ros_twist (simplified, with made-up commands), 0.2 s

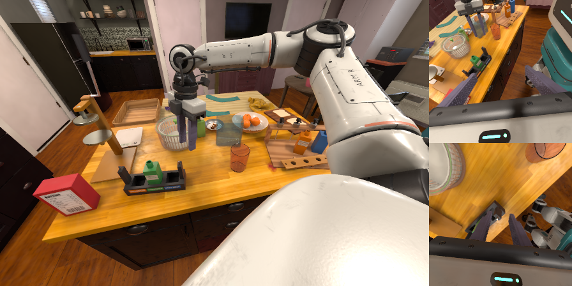R 485 -248 205, 1 11 -99, -100 -4 -1, 45. L 368 136 340, 2 -75 -66, -100 0 -3, 128. Base. Head -42 40. Camera 133 -57 531, 57 -52 -64, -67 -74 0

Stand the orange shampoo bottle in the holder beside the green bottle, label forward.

right_twist: {linear: {x: -0.111, y: -0.223, z: 0.012}, angular: {x: -0.21, y: -0.01, z: 0.30}}
right_gripper: {position: 0.045}
left_twist: {linear: {x: 0.000, y: 0.000, z: 0.000}, angular: {x: 0.00, y: 0.00, z: 0.00}}
left_gripper: {position: 0.128}
cmd_vel: {linear: {x: 0.000, y: 0.000}, angular: {z: 0.00}}
head: {pan: 0.00, tilt: 0.00}
